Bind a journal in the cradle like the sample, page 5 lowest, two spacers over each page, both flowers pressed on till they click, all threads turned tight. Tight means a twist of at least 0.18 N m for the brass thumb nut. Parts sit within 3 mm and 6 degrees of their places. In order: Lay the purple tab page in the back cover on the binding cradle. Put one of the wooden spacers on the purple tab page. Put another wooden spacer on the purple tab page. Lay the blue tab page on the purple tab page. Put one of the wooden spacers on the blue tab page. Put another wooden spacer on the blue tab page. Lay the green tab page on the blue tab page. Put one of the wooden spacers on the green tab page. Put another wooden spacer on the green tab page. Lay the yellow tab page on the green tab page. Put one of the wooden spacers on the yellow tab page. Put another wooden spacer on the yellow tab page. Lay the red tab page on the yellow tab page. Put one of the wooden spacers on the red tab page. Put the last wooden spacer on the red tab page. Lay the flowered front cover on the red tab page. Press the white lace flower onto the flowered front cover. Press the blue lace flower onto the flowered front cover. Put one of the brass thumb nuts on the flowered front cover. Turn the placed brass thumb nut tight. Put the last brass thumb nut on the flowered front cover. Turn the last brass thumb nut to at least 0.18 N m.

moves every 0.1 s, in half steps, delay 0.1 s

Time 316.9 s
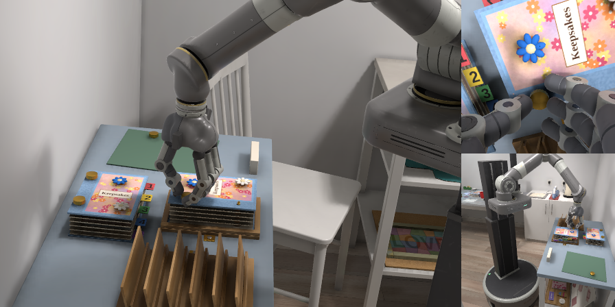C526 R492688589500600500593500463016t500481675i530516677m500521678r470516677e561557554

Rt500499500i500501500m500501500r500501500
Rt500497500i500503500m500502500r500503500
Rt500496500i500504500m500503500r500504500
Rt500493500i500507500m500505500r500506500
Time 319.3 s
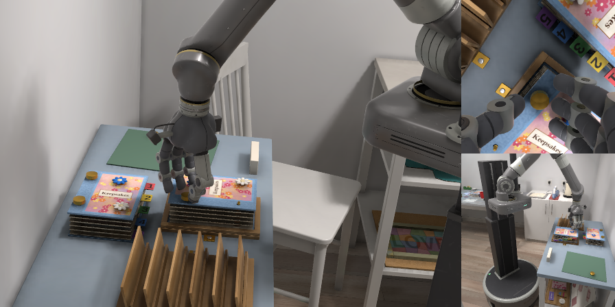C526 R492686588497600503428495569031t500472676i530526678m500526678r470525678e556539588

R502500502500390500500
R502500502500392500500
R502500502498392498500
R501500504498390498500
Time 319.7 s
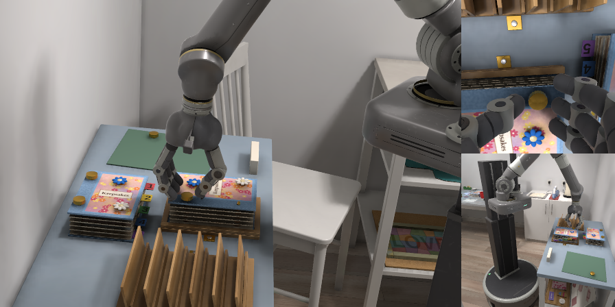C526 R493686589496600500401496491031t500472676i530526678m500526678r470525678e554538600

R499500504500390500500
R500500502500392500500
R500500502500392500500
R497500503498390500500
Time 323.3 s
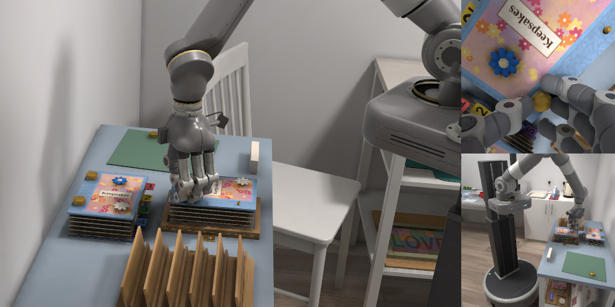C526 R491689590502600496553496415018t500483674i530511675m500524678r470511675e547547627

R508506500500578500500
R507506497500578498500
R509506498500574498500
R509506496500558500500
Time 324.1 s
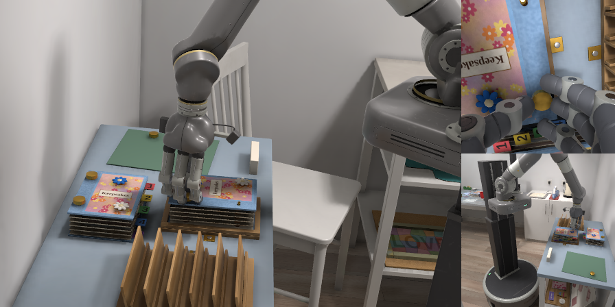C526 R492689590499600496475496403018t500484673i530511675m500525679r470511675e549543619

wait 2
R505504495t500507498m500489497
R506500493t500502500m500497500
R506498493t500499500i500501500m500501500r500501500
R505498495500506500500t500498500i500503500m500503500r500503500
R506494493500526500500t500497499i500504500m500504499r500504500
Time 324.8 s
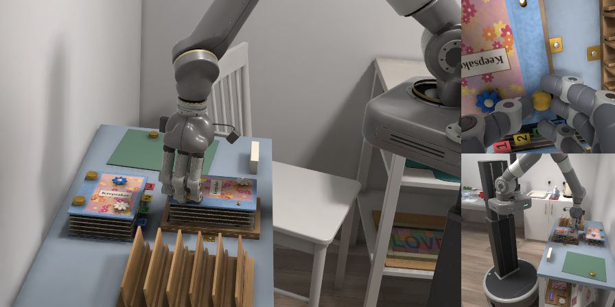C526 R492689590499600496474496403021t500482674i530511675m500525679r470511675e550542618

R504492493500552500500t500495500i500508501m500505500r500508501e509486469
R501492496500580500500t500493501i500510502m500501500r500510502e512484456
R500490498500600500500t500492501i500510502m500498499r500510502
R500492498500608500500t500495502i500507502m500497499r500507502
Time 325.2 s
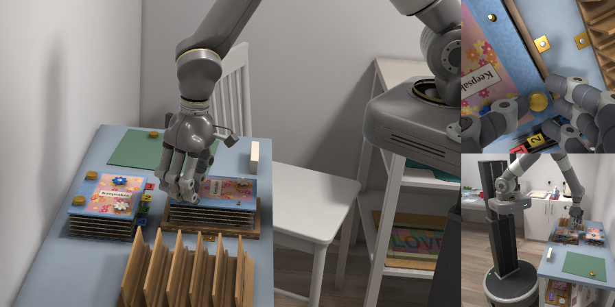C526 R493687589497600497433496426030t500476674i530520677m500529679r470520676e552539609

R500494498500610500500t500497501i500505501r500504501
R500496498500610500500
R500500498500610500500r500502500
R500500500502610500500
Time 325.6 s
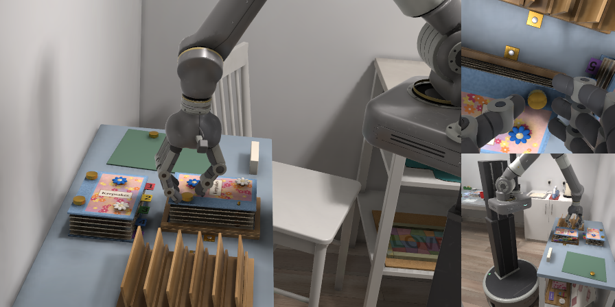C526 R493686589496600500400496502031t500472676i530525678m500527678r470525678e555538598

R500500500502610500500
R498500498500610500500
R498500498500610500500
R498500500502608500500
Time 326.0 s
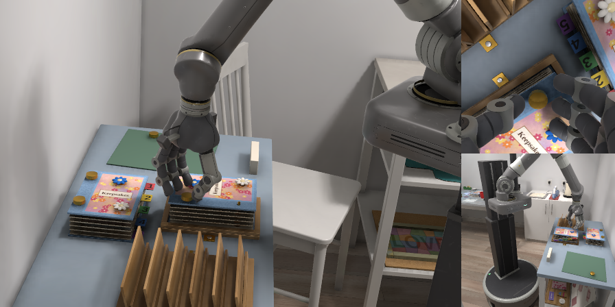C526 R492686588498600503437496577031t500472676i530526678m500527678r470526678e556540586

R498502500502608500500
R498500500500610500500
R500500502500610500500
R498502502500608500500
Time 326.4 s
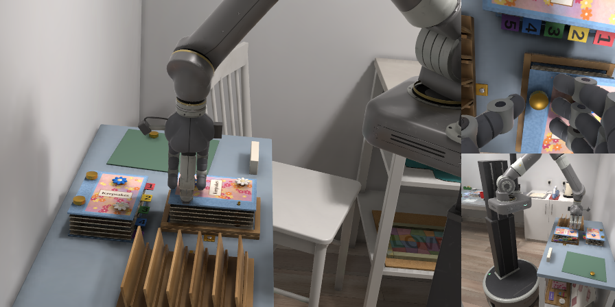C526 R492686588501600504517496599031t500472676i530526678m500527678r470526678e557544575

R498506502502608500500
R500506502502610500500
R500508502500606500500
R500508502500586500500
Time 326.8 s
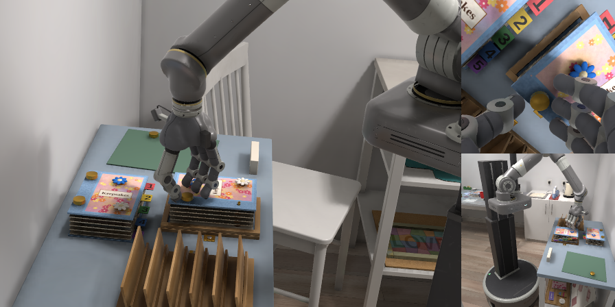C526 R492687589504600502585496553031t500472676i530526678m500527678r470526678e558551565

R500508502500560500500t500503500i500496500m500496500r500497500
R500504500500532500500t500504500i500495500m500495500r500496500
R502504502t500504500m500495500
R500506502t500504500i500496500m500500499r500496500
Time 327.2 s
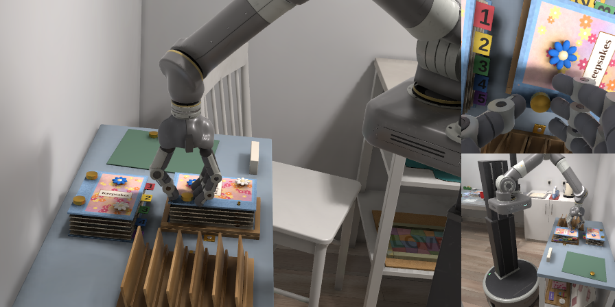C526 R492688589505600501599495516026t500475676i530523678m500524678r470524678e558554562

R498510500t500504500i500495500m500501499r500496500
hold
Rt500503501i500495500r500496501
Rt500503501i500495500m500500501r500496501
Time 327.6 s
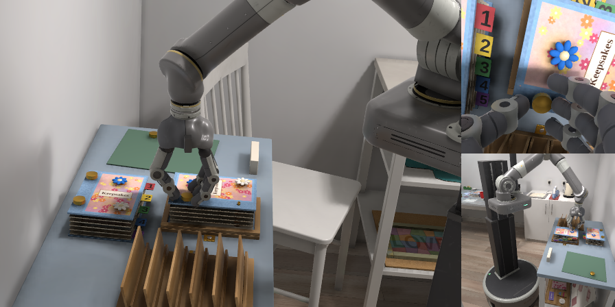C526 R491689589504600501599496516026t500478675i530518678m500527678r470520678e557554562

Rt500504500i500495500m500500501r500496500
Rt500504500i500495500m500499500r500494500
Rt500505500i500495500m500499499r500494500
Ri500495500r500495500
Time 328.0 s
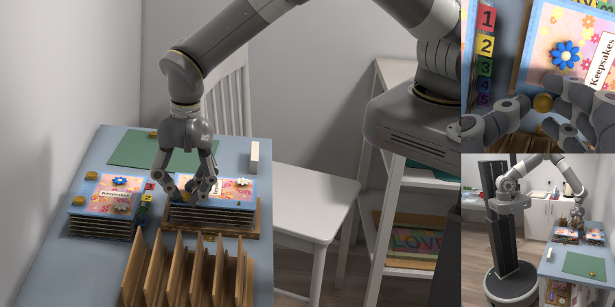C526 R491688589503600501599497516025t500480676i530512678m500528679r470514678e557554562

Rt500505500i500495500r500494499
Rt500505500r500495500
Rt500505500m500499500r500496500
Rt500505500
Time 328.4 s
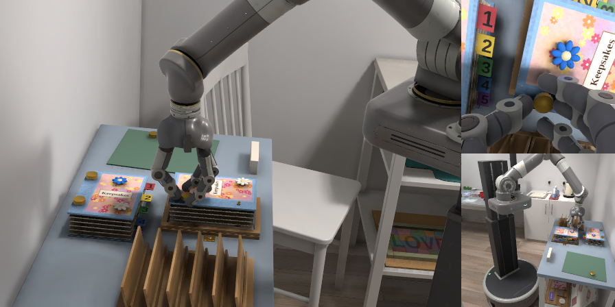C526 R491688589503600500599497516023t500483676i530507678m500529678r470509678e557554562

Rt500503499i500499499m500498499r500499499
Rt500508496i500496498m500494498r500496498
Rt500514494i500492497m500490498r500493497
Rt500516493i500492497m500490498r500493497
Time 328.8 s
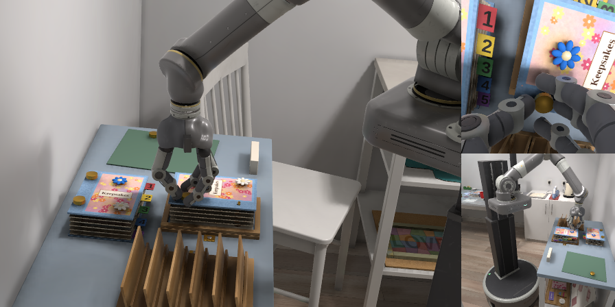C526 R491689589503600501599497516020t500485675i530503676m500528678r470504677e557554562

R506508501500502498500
R508508502500512498500m500489497r500497499
R508508502500526498500m500488496
R508508502500542498500m500488497
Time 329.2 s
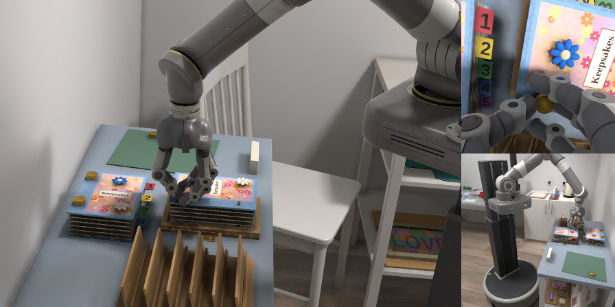C526 R490689589503600500600497506019t500487675i530498674m500529678r470499675e557555561

R507508504500556498500
R509508504500562498500
R509508504500562498500e504526472
R511508505498562498500
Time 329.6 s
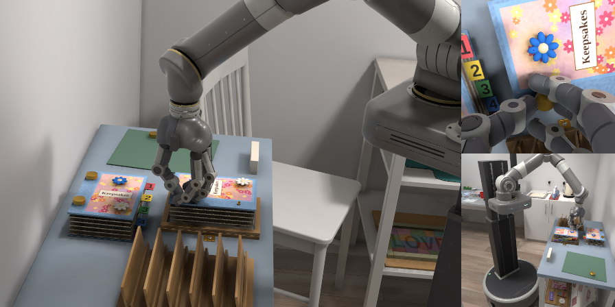C526 R490689589503600498593497462018t500487674i530498674m500528678r470499675e558559556

R511508505498560498500e505534468
R513508507501550496500e509542459
R513508505501536496500e508540463
R514508503500520498500e505526477
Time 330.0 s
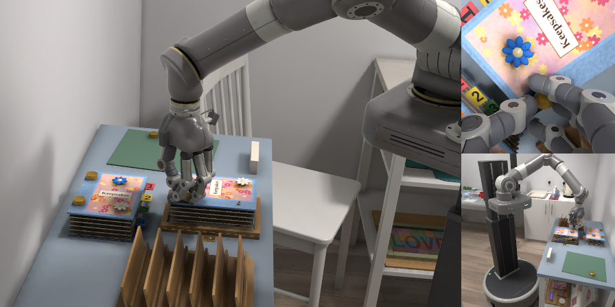C526 R490689589502600497572496431016t500487674i530498674m500527678r470499675e560566549

hold
hold
hold
Rt500512495
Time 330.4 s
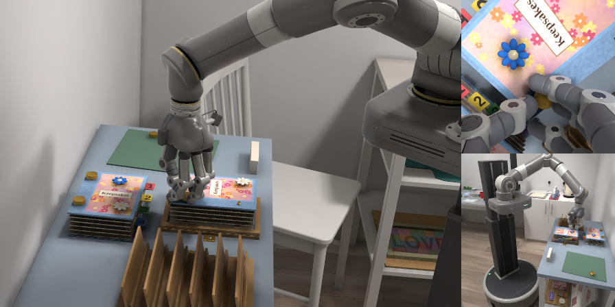C526 R490689589502600497570496429016t500487674i530498674m500527678r470499675e560567548

hold
Rt500509497m500493498
R514506501t500503499m500498499e501508494
R514502501t500499500i500501500m500501500r500501500e505512489
R512502501t500498500i500503500m500503500r500503500e505514489
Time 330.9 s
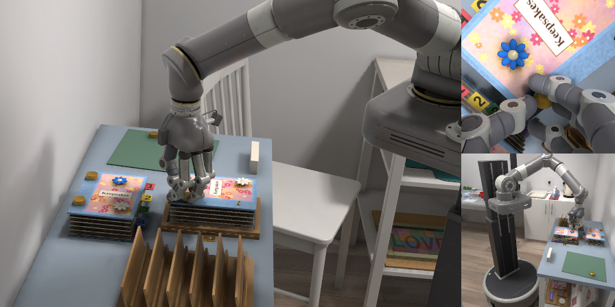C526 R490688589502600497570496429019t500485675i530498674m500527678r470499675e561568547

R510494502t500501499i500501500m500501500r500501500e504510491
R509474504t500501499i500502500m500502500r500502500e509492496
R505456507500494498500t500495499i500510501m500507500r500510501
R496452520500478500500t500486500i500523502m500513500r500523502
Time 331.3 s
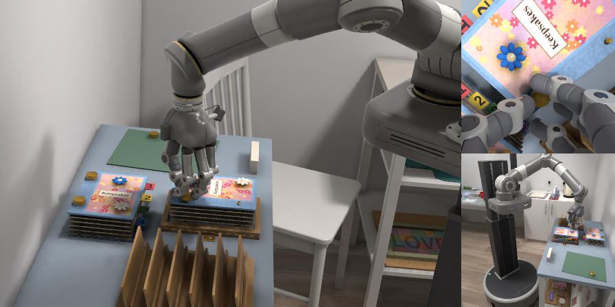C526 R492683590503600497571496430023t500484675i530501674m500530678r470502675e563566546

R489462539498462502500t500486501i500524503m500510500r500524503
R485484558498444502500i500520503m500503500r500519503
R483504570500432502500m500497500
R480512573500428502500m500494500r500505501
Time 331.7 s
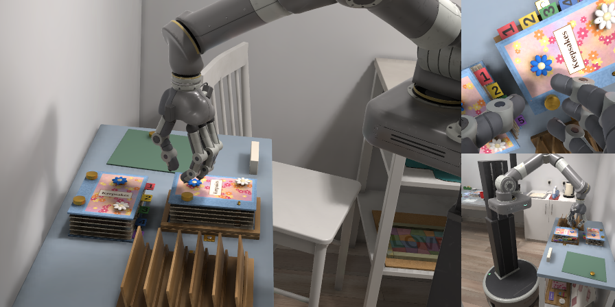C526 R489679602503600497593496464044t500471675i530526678m500538678r470526678e558559557

R480514573500426502500m500493500
R479514575499426504500m500493500
R482512574497426503500i500501500m500494500
R482512574500426502500t500499500
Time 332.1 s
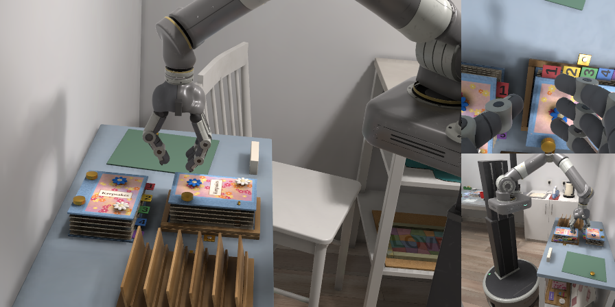C526 R484682616503600498599498513038t500470676i530527678m500531678r470528678e550557569

R482514574500426502500
R480514573499426504500
R480512573499426504500
R482512574500426502500
